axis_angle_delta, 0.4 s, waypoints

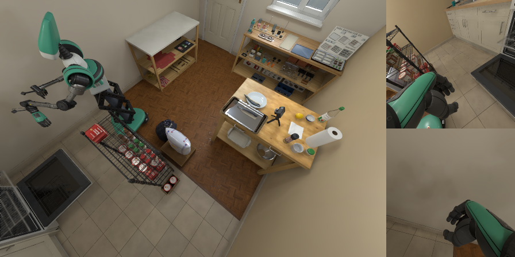R 546 -235 928, 28 -7 -96, 15 -98 12, 20, tips 15 30 124, 21 64 126, 4 65 126, -13 64 122, -28 67 109. L 583 146 926, 25 1 -97, 18 -98 4, 24, tips 15 -27 124, 21 -66 125, 4 -67 125, -13 -67 121, -28 -69 109. Base. Camera -297 1414 2077, -25 -35 -90, -84 55 2

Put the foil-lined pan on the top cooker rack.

right position: 0.0 0.0 0.0
left position: 0.0 0.0 0.0
base: -10.7 -4.7 -0.8
